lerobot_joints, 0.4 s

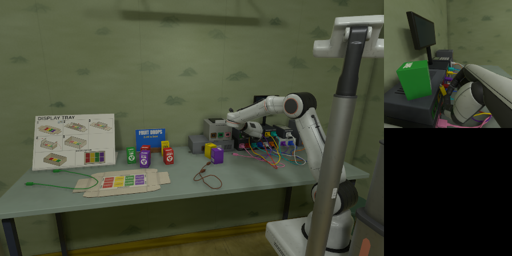R joints -17 26 90 -88 80 131, 768 -9 920, 60 -20 -77, -12 -98 16, 0, tips 28 55 155, 27 73 155, 9 64 89, -14 61 79, -31 59 72. Torso joints 344. Base. Camera -563 670 1391, 94 -21 -27, -21 -98 1
{"j1.pos": -17.4, "j2.pos": 26.4, "j3.pos": 89.7, "j4.pos": -87.7, "j5.pos": 80.2, "j6.pos": 131.0, "grip.pos": 0, "thumb_x.pos": 27.7, "thumb_y.pos": 55.1, "thumb_z.pos": 155.0, "index_x.pos": 27.1, "index_y.pos": 73.1, "index_z.pos": 155.2, "middle_x.pos": 9.4, "middle_y.pos": 63.8, "middle_z.pos": 89.0, "ring_x.pos": -14.3, "ring_y.pos": 60.9, "ring_z.pos": 79.4, "little_x.pos": -31.4, "little_y.pos": 59.1, "little_z.pos": 71.9, "t1.pos": 344.3, "forward.pos": 0.0, "left.pos": 0.0, "turn_left.pos": 0.0}

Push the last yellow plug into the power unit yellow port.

{"j1.pos": -17.9, "j2.pos": 15.8, "j3.pos": 100.4, "j4.pos": -76.9, "j5.pos": 70.7, "j6.pos": 123.6, "grip.pos": 0, "thumb_x.pos": 28.4, "thumb_y.pos": 79.9, "thumb_z.pos": 139.0, "index_x.pos": 31.9, "index_y.pos": 49.4, "index_z.pos": 140.0, "middle_x.pos": 9.4, "middle_y.pos": 63.8, "middle_z.pos": 89.2, "ring_x.pos": -14.5, "ring_y.pos": 61.6, "ring_z.pos": 78.8, "little_x.pos": -30.8, "little_y.pos": 59.1, "little_z.pos": 72.0, "t1.pos": 344.3, "forward.pos": -0.1, "left.pos": 0.0, "turn_left.pos": 0.0}
